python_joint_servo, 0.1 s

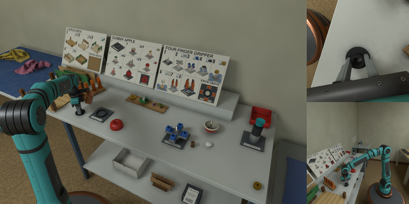R joints -104 7 107 0 66 84, -92 617 21, 0 0 -100, -35 94 0, 33. Base. Camera 563 -353 891, -13 78 -61, 99 15 -3
arm.servo_j([-1.814, 0.115, 1.869, -0.002, 1.159, 1.462])
arm.gripper.move(0.033)
base.move(0.000, 0.000, 0.000)

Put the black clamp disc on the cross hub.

arm.servo_j([-1.815, 0.108, 1.855, -0.002, 1.181, 1.463])
arm.gripper.move(0.023)
